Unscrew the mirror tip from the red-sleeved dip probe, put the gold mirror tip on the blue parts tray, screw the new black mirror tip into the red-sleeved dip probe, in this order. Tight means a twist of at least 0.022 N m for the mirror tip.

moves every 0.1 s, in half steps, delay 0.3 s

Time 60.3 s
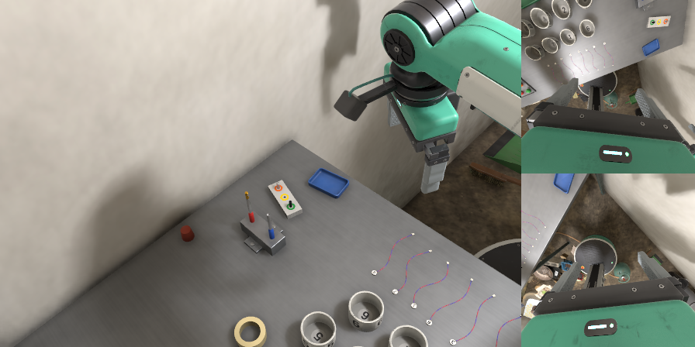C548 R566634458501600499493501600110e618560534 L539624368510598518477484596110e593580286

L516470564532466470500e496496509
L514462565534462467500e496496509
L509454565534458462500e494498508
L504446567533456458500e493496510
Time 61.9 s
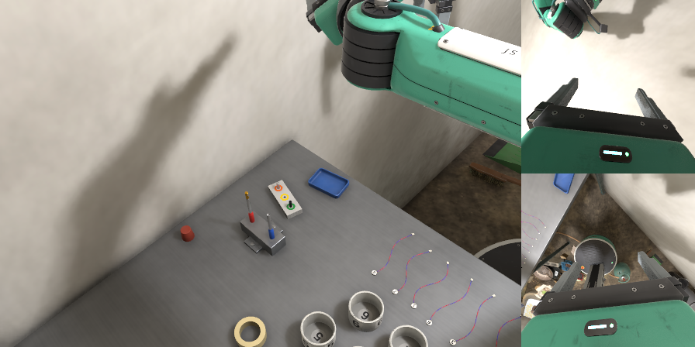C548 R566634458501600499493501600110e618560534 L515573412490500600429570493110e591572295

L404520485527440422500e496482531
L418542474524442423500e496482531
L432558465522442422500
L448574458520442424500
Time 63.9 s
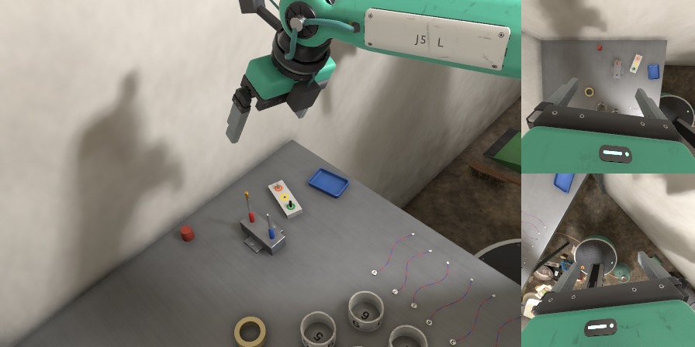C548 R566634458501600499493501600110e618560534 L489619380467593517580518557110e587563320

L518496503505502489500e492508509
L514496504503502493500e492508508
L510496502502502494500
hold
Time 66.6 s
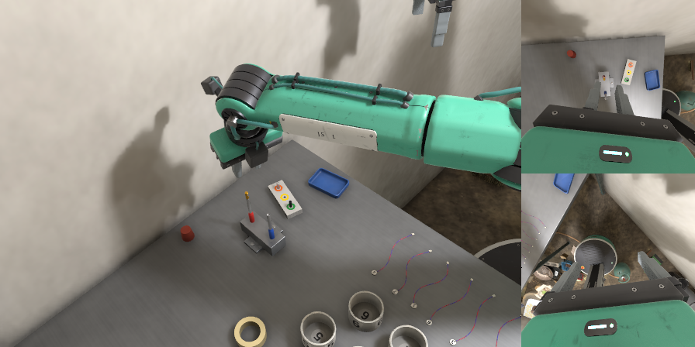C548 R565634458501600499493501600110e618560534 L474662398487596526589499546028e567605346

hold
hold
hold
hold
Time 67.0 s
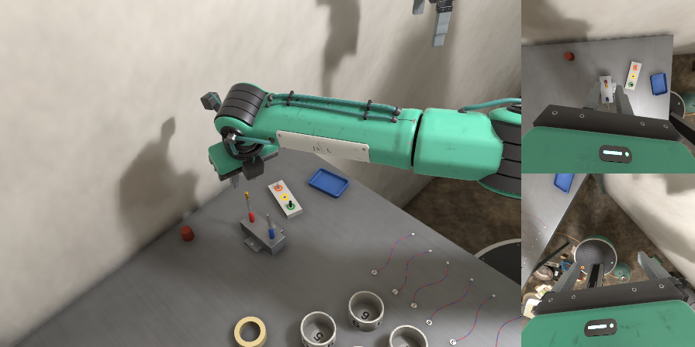C548 R566634458501600499493501600110e618560534 L473668399487596526589500546028e567609349

hold
L508496497
hold
hold
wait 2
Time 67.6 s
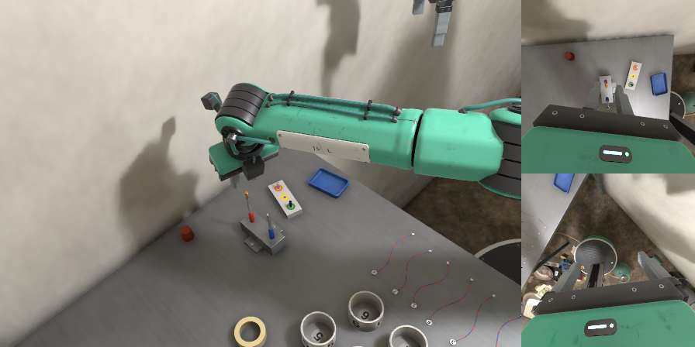C548 R566634458501600499493501600110e618560534 L473668399487596526589500546028e567608348

L506514496
L505530493500502500490
L505538493500504500500
L505538493500504500497
L504530495
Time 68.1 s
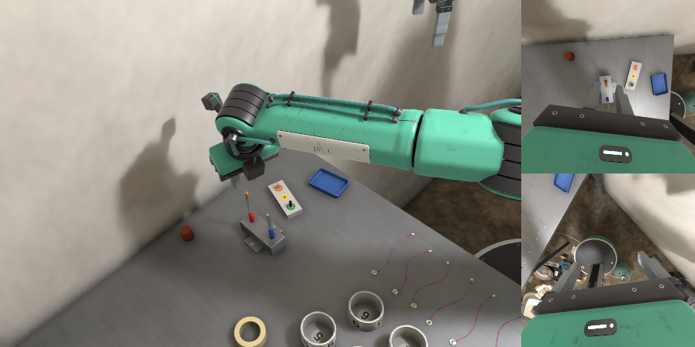C548 R566634458501600499493501600110e618560534 L473669399487596526589500546028e567609348

L506522496
L505510498
hold
hold
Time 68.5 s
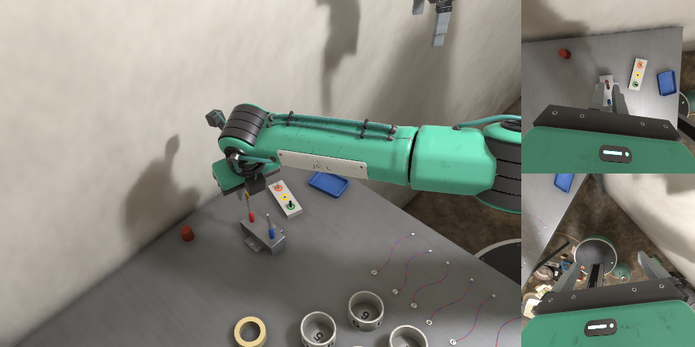C548 R565634458501600499493501600110e618560534 L473678398488596526590500544015e566615347

L505498498500500500485
hold
hold
hold
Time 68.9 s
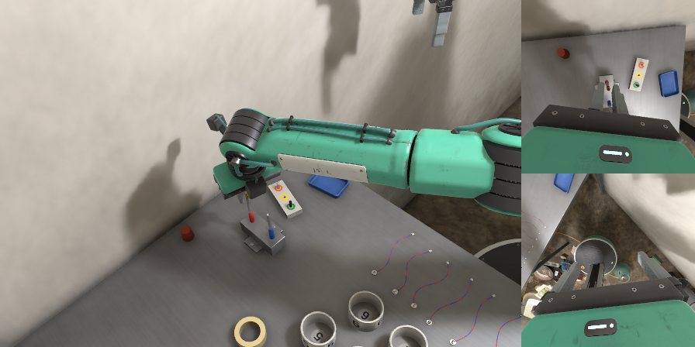C548 R566634458501600499493501600110e618560534 L473679398488596526590500544015e566615348

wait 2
L505496498502486501500
L505496498502466501500
L505496498500442500500e503470488
L505496498501420498500
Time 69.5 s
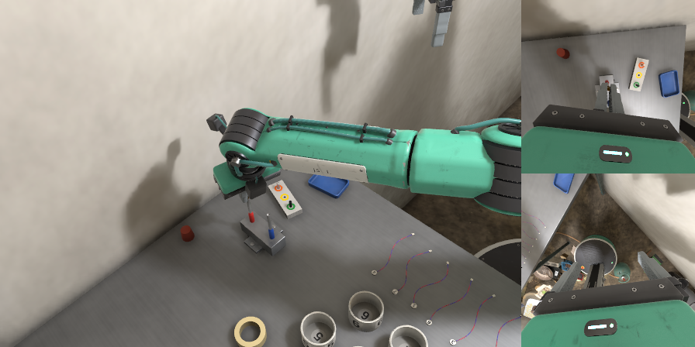C548 R566634458501600499493501600110e618560534 L473679398487596526589500545005e566614346

L506496501501412498500
L506496501503410499500e500496515
L506496501503410499500
L506496501503410497500e502520542
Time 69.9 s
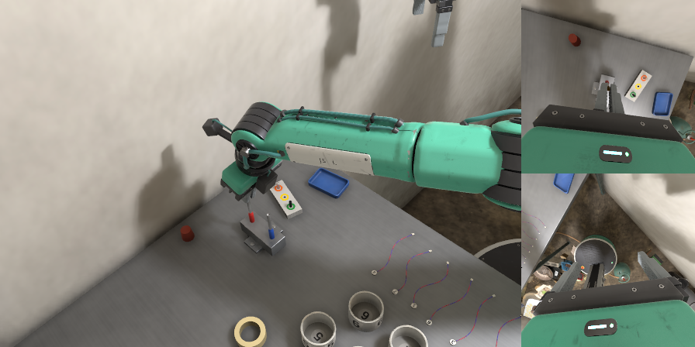C548 R566634458501600499493501600110e618560534 L473679398476596516557501582005e567606345

L506496501503410499500
L504496500503414499500e504546562
L504498500503428499500
L505498498504448502510
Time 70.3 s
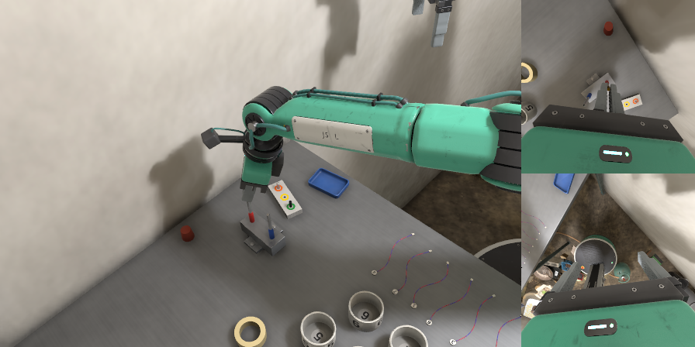C548 R565634458501600499493501600110e618560534 L473679398471596496491501600005e567607352

L505498498502474501500
L505498498502492501500
hold
hold
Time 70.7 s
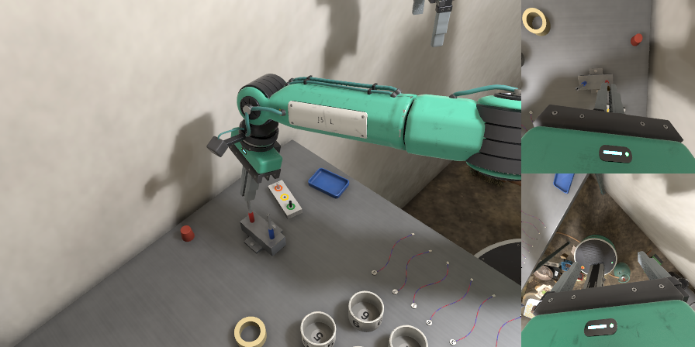C548 R566634458501600499493501600110e618559534 L473679398475596484446501584015e568614362

hold
L505498498
hold
hold
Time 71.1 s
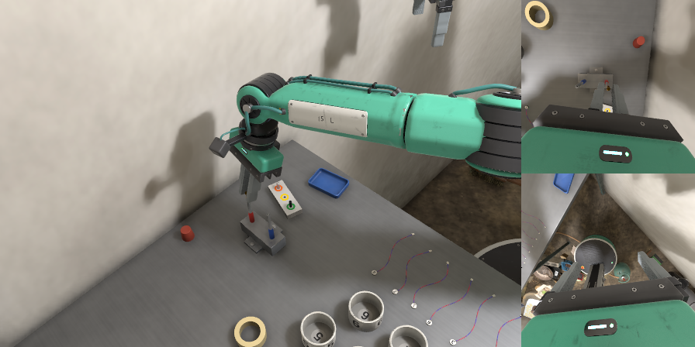C548 R566634458501600499493501600110e618559534 L473679398476596484445500583015e568614362

L505496498500528500500
L503496497500558500500
L504496495500578500500
L505496498499592502500
L503496499499598502500e496508448
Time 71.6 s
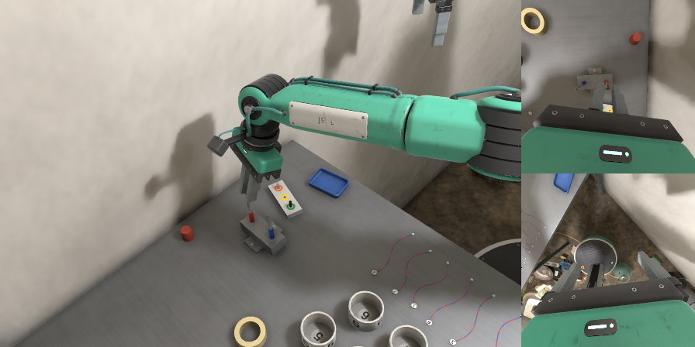C548 R565634458501600499493501600110e618559534 L473679398473596489464500593015e567611355

L503498499500598500500
L503498499500598500500
L502498494500596500500
L504500495500584500500e499530523
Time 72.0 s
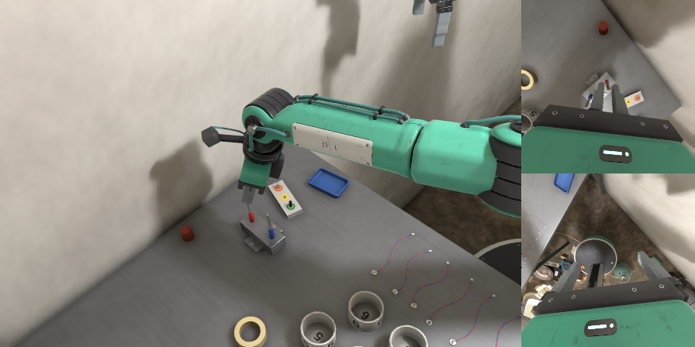C548 R566634458501600499493501600110e618560534 L473679398473596510536500593015e566612342

L505500498499568502500
L504496500499546502500
L505498498500526500485
hold
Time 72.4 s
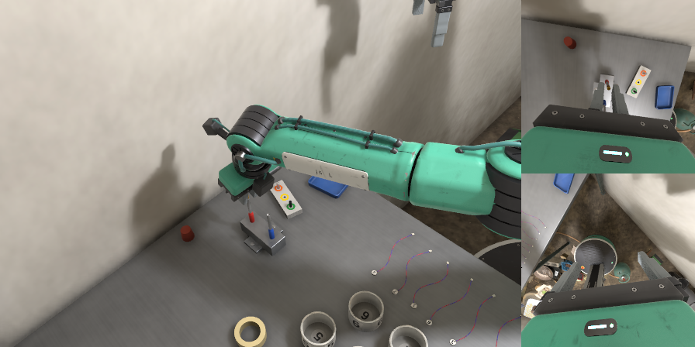C548 R565634458501600499493501600110e618560534 L473679398484596524584500554015e566618343

hold
hold
L503498497500498500500
L503498497500480500500
